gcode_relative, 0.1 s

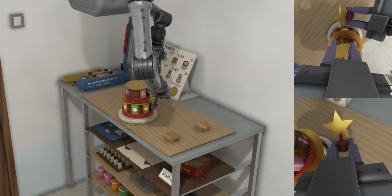R 340 -38 139, 61 53 -59, 65 -76 0, 27. L 324 14 262, 0 0 -100, -84 -54 0, 32. Base. Camera -851 -1588 935, 53 76 -38, 82 -57 1

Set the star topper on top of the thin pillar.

T1 G91 G1 X-1.1 Y1.7 Z4.3 A4.9 B-5.8 C-0.1 S0.0
T2 G91 G1 X2.6 Y-11.6 Z0.4 A-0.3 B-0.3 C1.9 S32.1
